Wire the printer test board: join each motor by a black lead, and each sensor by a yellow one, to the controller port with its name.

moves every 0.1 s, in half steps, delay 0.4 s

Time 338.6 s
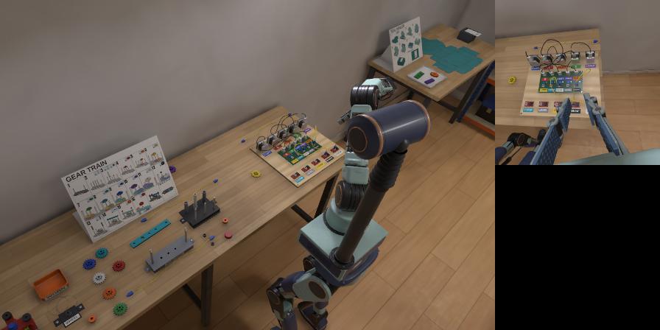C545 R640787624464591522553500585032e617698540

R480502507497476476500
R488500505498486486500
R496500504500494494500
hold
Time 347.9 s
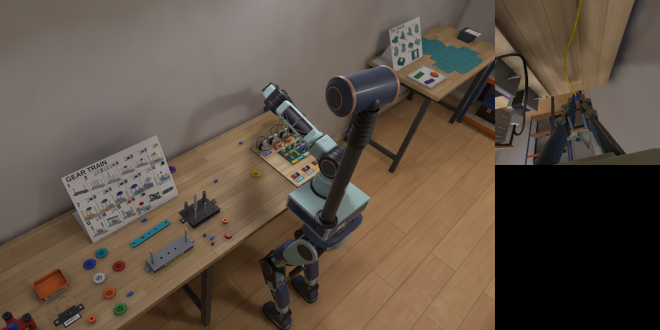C545 R581827697546572552426500567011e546737581

R429416429493490504500e494426427
R429416429493492504500
R428416431493492504500
R432416432494490502500
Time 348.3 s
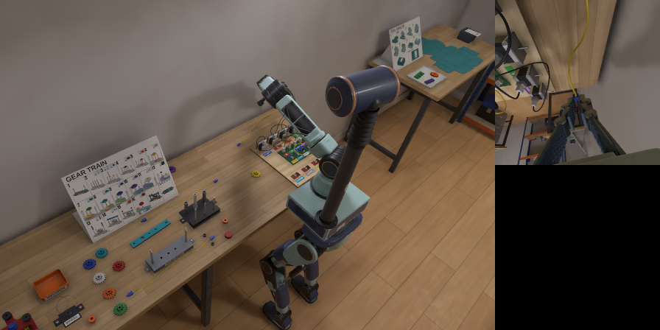C545 R566808682540576552421500561011e542714564

R434414435494490502500
R437408438494492502500e517454444
R444402446496492501500
R448398450497492500500
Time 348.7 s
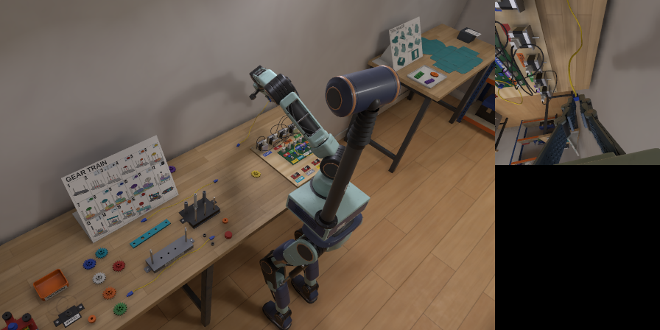C545 R552792669534579551417499556011e542703553

R454396458499494499500
R460392461500494500500
R465388464500496500500e521478473
R469388466500496500500e515484478
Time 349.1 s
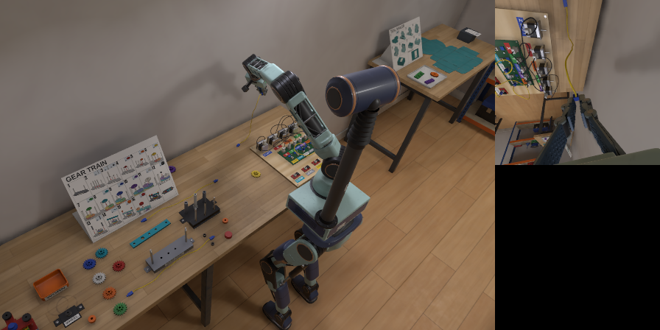C545 R538773655529581551413500550011e546692540

R472396466
R478402466
R481414466
R483426469
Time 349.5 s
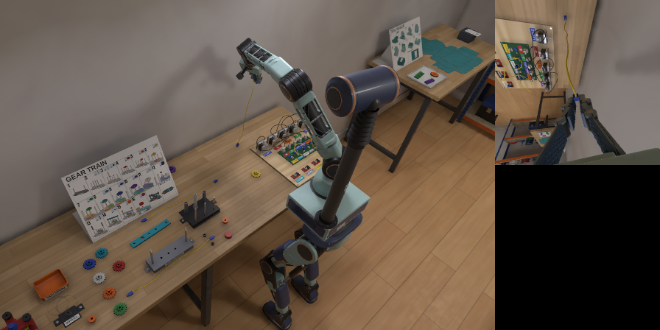C545 R529750647526581552411500546011e552685533

R486440472
R487450474499502499500
R490464474497504500500
R491478478
